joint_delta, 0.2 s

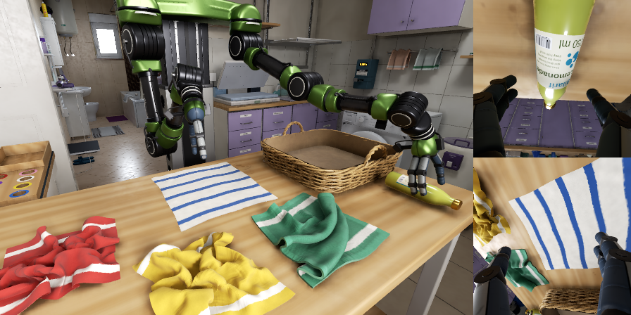R joints -13 2 144 -21 -94 -161, 471 -178 1022, 26 0 -97, -93 27 -25, 126, tips 0 -75 146, 12 74 147, -12 74 147. L joints 7 61 29 -39 -69 -84, 846 375 935, 34 -1 -94, 3 100 0, 109, tips 0 64 145, 12 -62 147, -12 -62 147. Torso joints 589. Base. Camera 1102 -430 1263, -80 48 -36, 51 86 0

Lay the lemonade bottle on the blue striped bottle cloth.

R499498500499502501500 L500500499500500500501t500500500i500500500m500500500 T494 B500500500
